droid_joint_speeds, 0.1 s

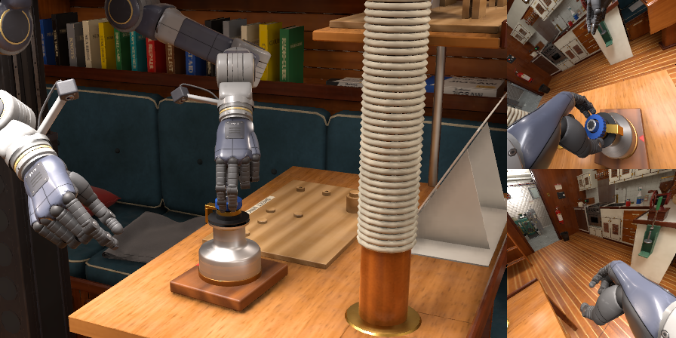R joints 96 75 -100 100 40 -35 102, 519 -467 1084, 61 36 -71, 50 -87 -1, 20, tips 15 23 124, 15 71 125, 6 43 74, -10 41 66, -21 39 59. L joints 3 68 -77 70 65 -57 0, 516 -138 1028, 0 0 -100, -46 89 0, 47, tips 15 -15 125, 24 -78 125, 7 -78 125, -10 -40 63, -21 -40 57. Torso joints 703. Base. Camera 1083 -1165 1440, -43 85 -29, 89 45 -1

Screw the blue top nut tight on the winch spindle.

[0.00, -0.01, 0.00, 0.00, -0.01, 0.00, 0.00, 0.80, 0.000, 0.000, 0.000, 0.000, 0.000, 0.000, 0.000, 0.000, 0.000, 0.000, 0.000, 0.000, 0.000, 0.000, 0.000, -0.36, -0.35, 0.35, 0.30, -1.68, -0.83, 2.22, 0.51, 0.000, 0.000, 0.000, 0.000, 0.000, 0.000, 0.000, 0.000, 0.000, 0.000, 0.001, 0.011, 0.000, 0.000, 0.000, 0.002, 0.000, 0.000, 0.00]
